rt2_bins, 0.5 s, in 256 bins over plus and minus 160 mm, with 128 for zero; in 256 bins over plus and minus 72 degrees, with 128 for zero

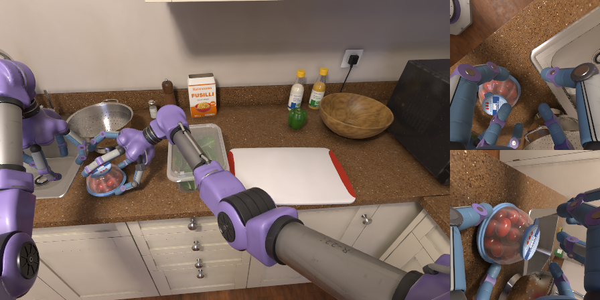R 748 159 73, 4 85 -52, 73 33 60, 144, tips 0 -82 179, 82 0 179, 0 82 179, -82 0 179. L 754 272 128, 5 0 -100, 5 100 1, 80, tips 0 50 179, 49 0 179, 0 -50 179, -50 0 179. Camera 100 -27 625, 72 -24 -65, -32 -95 0

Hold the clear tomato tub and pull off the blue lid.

0 128 135 153 152 127 128 67 128 128 128 128 128 128 128 128 128 128 128 128 128 128 128 128 128 128 151 128 128 128 128 128 128 128 128 128 128 128 128
